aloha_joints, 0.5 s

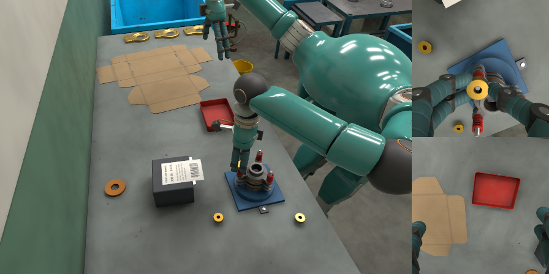R joints 150 87 -85 107 126 -109 -33, 400 -259 272, 0 0 -100, 0 100 0, 126, tips 0 -75 146, 12 74 147, -12 74 147. L joints 126 61 -78 102 -72 93 -62, 489 116 122, 1 0 -100, -66 -75 -1, 17, tips 0 16 144, 12 -17 146, -12 -18 146. Torso joints 386. Base. Camera 771 549 715, -27 -66 -70, -92 40 -1
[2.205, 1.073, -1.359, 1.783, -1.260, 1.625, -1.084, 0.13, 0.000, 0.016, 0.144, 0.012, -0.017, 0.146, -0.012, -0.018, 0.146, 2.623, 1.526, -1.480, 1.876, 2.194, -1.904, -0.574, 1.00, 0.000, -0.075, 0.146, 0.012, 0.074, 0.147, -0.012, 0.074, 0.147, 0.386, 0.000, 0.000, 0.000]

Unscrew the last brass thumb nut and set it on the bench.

[2.293, 1.080, -1.479, 1.780, -1.213, 1.566, 0.084, 0.02, 0.000, -0.003, 0.135, 0.012, 0.000, 0.139, -0.012, -0.002, 0.140, 2.625, 1.527, -1.478, 1.877, 2.196, -1.906, -0.572, 1.00, 0.000, -0.075, 0.146, 0.012, 0.074, 0.147, -0.012, 0.074, 0.147, 0.386, 0.000, 0.000, 0.000]
